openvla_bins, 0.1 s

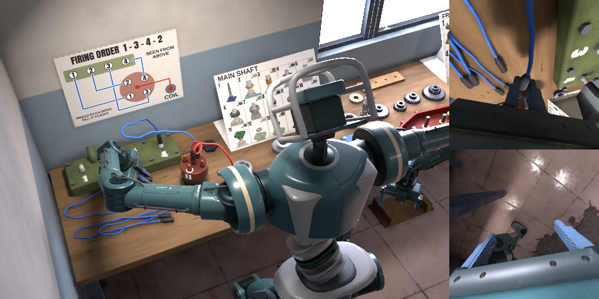R 621 206 1915, 3 71 70, 92 25 -30, 110. L -277 100 1867, 45 44 78, 6 -88 47, 16. Base. Camera 2211, -3 -71 -70

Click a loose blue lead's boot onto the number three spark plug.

128 128 128 128 128 128 255 127 123 125 140 132 145 0 128 128 128
